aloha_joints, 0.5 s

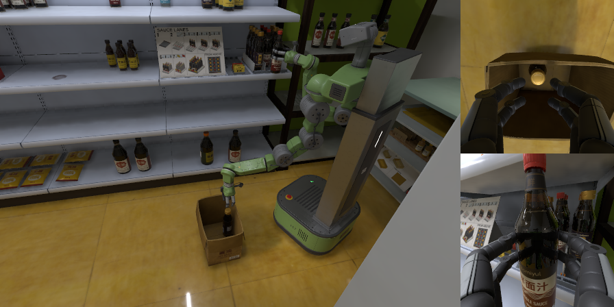R joints -27 10 59 103 122 98 -115, 583 -69 1063, 100 -1 0, -1 -100 -1, 57, tips 19 -35 146, 18 38 146, -18 38 146, -18 -35 145. L joints 55 -7 43 41 27 -92 -50, 308 524 327, -1 0 -100, -92 38 1, 39, tips 19 28 147, 18 -27 146, -18 -28 147, -18 27 146. Torso joints 378. Base. Camera -497 1189 1489, 61 -51 -60, -62 -78 3
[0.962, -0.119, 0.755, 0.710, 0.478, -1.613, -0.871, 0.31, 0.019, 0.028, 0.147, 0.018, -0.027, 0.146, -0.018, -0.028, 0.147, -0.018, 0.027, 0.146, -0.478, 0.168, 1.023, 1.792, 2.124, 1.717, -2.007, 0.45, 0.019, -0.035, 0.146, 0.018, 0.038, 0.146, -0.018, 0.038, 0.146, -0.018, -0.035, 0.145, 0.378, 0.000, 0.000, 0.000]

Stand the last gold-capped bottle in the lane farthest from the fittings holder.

[0.968, -0.009, 0.608, 0.628, 0.422, -1.453, -0.941, 0.31, 0.019, 0.029, 0.147, 0.018, -0.027, 0.146, -0.018, -0.027, 0.146, -0.018, 0.027, 0.146, -0.376, 0.243, 0.957, 1.718, 2.246, 1.618, -1.961, 0.34, 0.018, -0.001, 0.133, 0.017, -0.013, 0.123, -0.019, -0.014, 0.122, -0.019, 0.013, 0.124, 0.378, 0.000, 0.000, 0.000]
